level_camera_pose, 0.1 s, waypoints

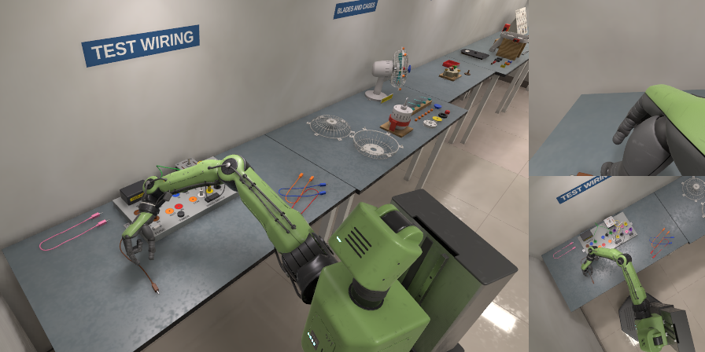R -290 875 696, 35 73 -58, -79 -10 -61, 14, tips 15 27 124, 15 67 125, 6 43 74, -10 40 66. Base. Camera 957, 5 61 79, 100 -9 0
R427719424535573442421490439014t500500500i500500500m500500500r500500500 B500500500

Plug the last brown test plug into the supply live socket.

R427723424534574442419492442014t501501500m500500499
